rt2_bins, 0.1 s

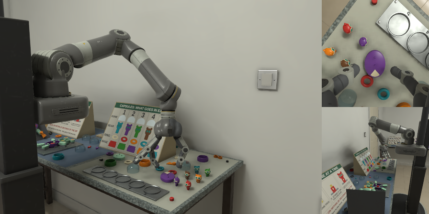R 373 -288 69, -13 -11 -99, -67 74 0, 65, tips 0 -46 176, 30 123 159, 0 43 178, -30 125 157. Base. Camera -376 -929 441, 73 67 -15, 67 -74 1

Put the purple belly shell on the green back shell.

0 128 128 121 127 129 132 145 128 128 128 128 128 128 128 128 128 128 128 128 128 128 128
